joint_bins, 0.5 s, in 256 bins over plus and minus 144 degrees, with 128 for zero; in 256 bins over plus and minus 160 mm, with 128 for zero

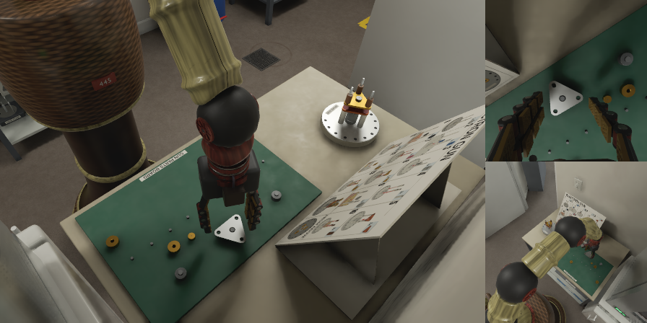R joints 1 42 34 70 0 34 28, 679 -13 64, 0 0 -100, -49 -87 0, 72. Torso joints 411. Base. Camera 935 -236 666, -45 44 -78, 68 73 2

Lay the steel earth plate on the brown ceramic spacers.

128 130 128 127 128 127 128 139 128 128 128 128
